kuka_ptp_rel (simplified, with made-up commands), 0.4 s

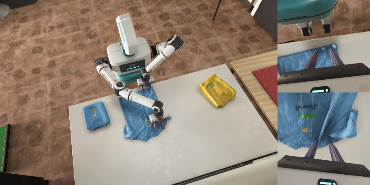R joints 98 -16 -101 35 -88 78 -130, 626 77 17, 30 0 -95, -2 100 0, 48. L joints 145 13 -126 133 128 -47 87, 265 70 16, 0 0 -100, -2 100 0, 50. Torso joints 201. Base. Camera 1013 -99 1344, -49 7 -87, 26 96 -7

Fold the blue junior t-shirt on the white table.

R: PTP_REL {A1 -0.16, A2 -0.63, A3 0.14, A4 -1.39, A5 0.25, A6 0.38, A7 -0.80}
R: GRIP(41.2)
L: PTP_REL {A1 -0.09, A2 0.02, A3 -0.24, A4 0.15, A5 -0.30, A6 0.23, A7 0.08}
L: GRIP(40.2)
